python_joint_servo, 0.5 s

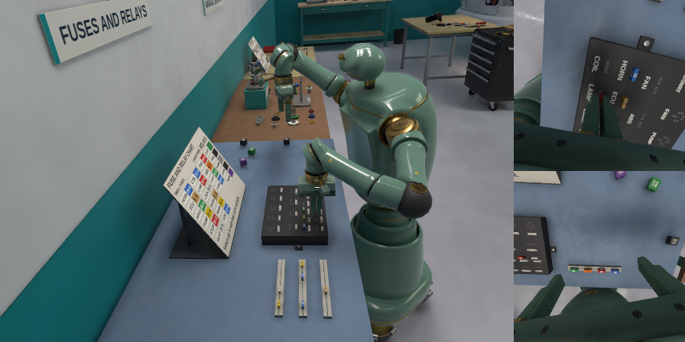R joints 142 30 -95 106 -93 117 -142, 421 -100 257, 0 0 -100, 0 -100 0, 110. L joints 80 69 -57 125 137 -130 -4, 426 315 70, 0 0 -100, 96 -27 0, 4. Torso joints 213. Base. Camera 724 1247 765, -11 -87 -48, -98 17 -8
right.servo_j([2.483, 0.523, -1.650, 1.857, -1.624, 2.034, -2.484])
right.gripper.move(0.110)
left.servo_j([1.398, 1.202, -0.986, 2.186, 2.383, -2.273, -0.077])
left.gripper.move(0.004)
torso.move(0.213)
base.move(0.000, 0.000, 0.000)

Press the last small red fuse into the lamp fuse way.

right.servo_j([2.482, 0.522, -1.651, 1.856, -1.625, 2.034, -2.485])
left.servo_j([1.354, 1.204, -0.977, 2.187, 2.334, -2.237, -0.108])
left.gripper.move(0.000)
